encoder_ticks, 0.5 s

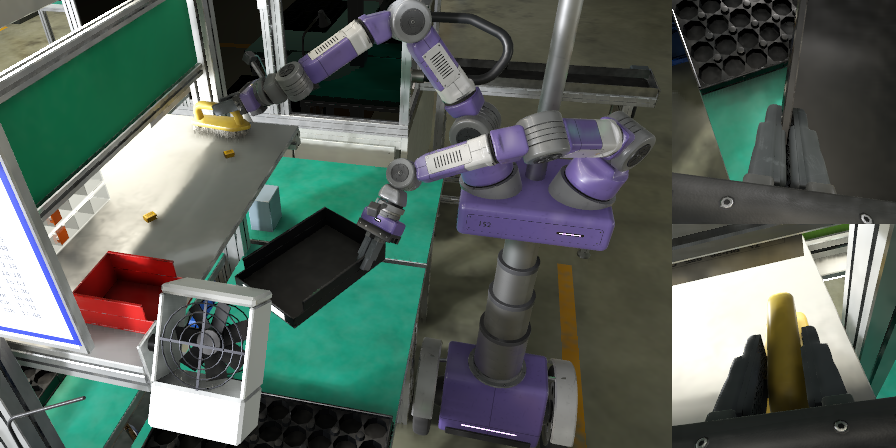R joints 102 9 39 94 72 -32 107, 161 -806 588, -5 -92 -39, -100 5 0, 30. L joints -43 79 32 68 90 -50 80, 414 -384 352, 53 -32 -79, -49 -87 2, 7. Torso joints 411. Camera 1401 -167 1234, -77 -22 -60, -25 97 -3
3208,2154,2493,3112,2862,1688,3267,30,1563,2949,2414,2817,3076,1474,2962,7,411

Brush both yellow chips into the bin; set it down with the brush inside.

3194,2103,2500,3145,2913,1678,3247,0,1586,2949,2432,2822,3077,1519,2878,0,411
